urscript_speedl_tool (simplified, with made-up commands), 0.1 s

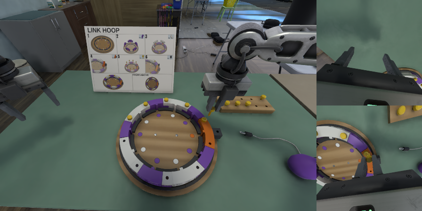R 187 302 272, 1 100 0, 100 -1 -2, 17. L -381 286 252, 0 100 0, 74 0 67, 83. Base. Head 2 47. Camera 416, 0 73 68, 100 0 0

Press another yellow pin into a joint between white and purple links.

right: speedl(in_tool([-0.086, -0.275, -0.006, 0.00, 0.00, 0.00]), a=5)
right: rq_move(255)
left: speedl(in_tool([0.000, 0.000, 0.000, 0.00, 0.00, 0.00]), a=5)
left: rq_move(63)
set_base([0.000, 0.000, 0.00])
set_head([0.00, 0.00])
